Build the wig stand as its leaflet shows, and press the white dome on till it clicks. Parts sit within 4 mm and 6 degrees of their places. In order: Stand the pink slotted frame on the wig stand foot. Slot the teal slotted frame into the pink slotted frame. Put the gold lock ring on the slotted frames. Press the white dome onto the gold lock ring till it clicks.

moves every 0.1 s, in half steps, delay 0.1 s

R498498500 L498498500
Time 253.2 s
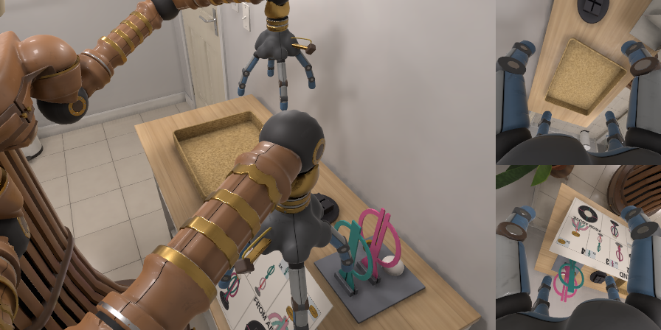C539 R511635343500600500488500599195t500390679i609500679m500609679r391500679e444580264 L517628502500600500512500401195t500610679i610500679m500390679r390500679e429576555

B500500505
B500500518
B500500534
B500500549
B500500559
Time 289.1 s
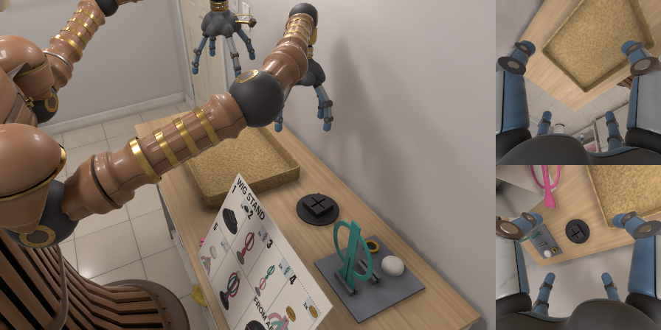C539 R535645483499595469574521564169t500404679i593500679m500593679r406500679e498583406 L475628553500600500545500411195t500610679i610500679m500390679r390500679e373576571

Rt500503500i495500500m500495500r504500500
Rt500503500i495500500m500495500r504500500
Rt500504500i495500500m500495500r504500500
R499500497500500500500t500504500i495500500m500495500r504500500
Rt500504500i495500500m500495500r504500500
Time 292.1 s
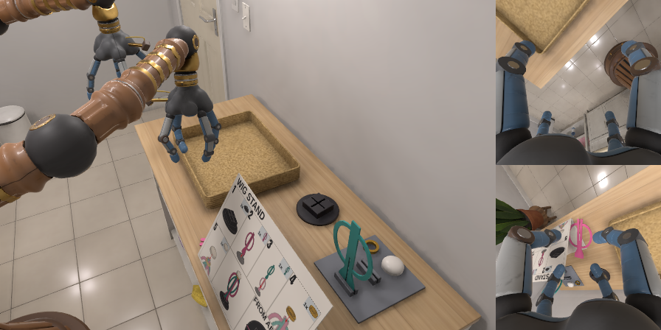C539 R457645448501595468575521563087t500444679i550500679m500551679r445500679e416584372 L398628514500600500544500410195t500610679i610500679m500390679r390500679e296576535

Rt500506500i495500500m500495500r506500500
Rt500506500i495500500m500495500r506500500
Rt500506500i495500500m500495500r506500500
Rt500506500i495500500m500495500r506500500
Rt500506500i495500500m500495500r506500500
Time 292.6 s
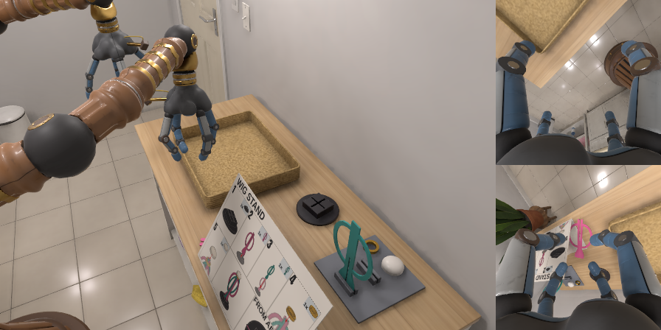C539 R456645447501595468575520563070t500454679i543500679m500544679r454500679e416584372 L397628514500600500544500410195t500610679i610500679m500390679r390500679e296576535

Rt500506500i495500500m500495500r506500500
Rt500506500i495500500m500495500r506500500
Rt500506500i495500500m500495500r506500500
Rt500506500i495500500m500495500r506500500
Rt500506500i495500500m500495500r506500500
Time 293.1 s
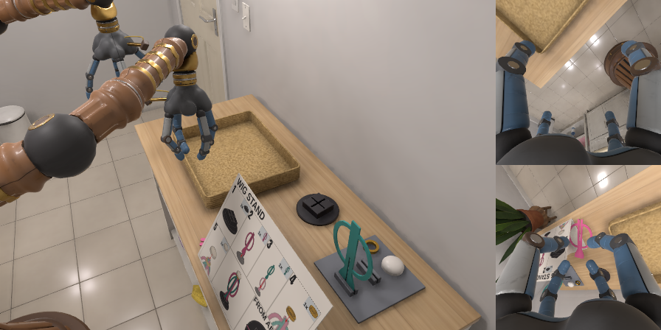C539 R456645447501595468575520563054t500463679i536500679m500537679r462500679e416584372 L397628514500600500544500410195t500610679i610500679m500390679r390500679e296576535

Rt500506500i495500500m500495500r506500500
Rt500506500i495500500m500495500r506500500
Rt500506500i495500500m500495500r506500500
Rt500506500i495500500m500495500r506500500
Rt500506500i494500500m500494500r506500500
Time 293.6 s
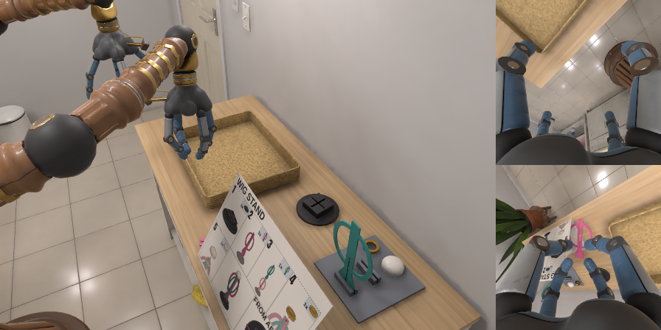C539 R457645447501595468575520563038t500472679i529500679m500529679r471500679e416584372 L397628514500600500544500410195t500610679i610500679m500390679r390500679e296576535

Rt500506500i494500500m500494500r506500500
Rt500506500i494500500m500494500r506500500
Rt500506499i494500499m500494499r507500499
Rt500506499i494500499m500494499r507500499
Rt500506500i494500500m500494500r506500500
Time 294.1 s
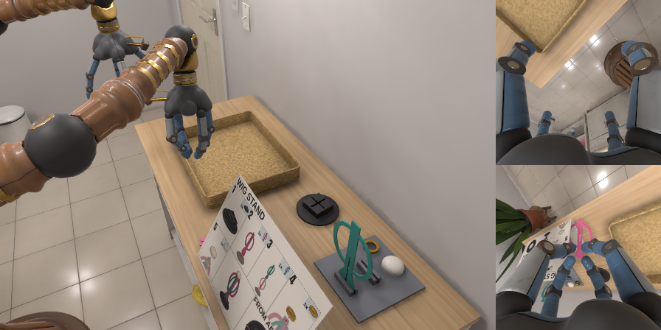C539 R457645447501595468575520563020t500481679i521500679m500521679r479500680e416584372 L397628514500600500544500410195t500610679i610500679m500390679r390500679e296576535

Rt500505500i495500500r505500500
Rt500505500i495500500m500495500r506500500
Rt500505500i494500500m500494500r506500500
Rt500505500i495500500m500494500r506500500
Rt500505500i494500500m500494500r507500499
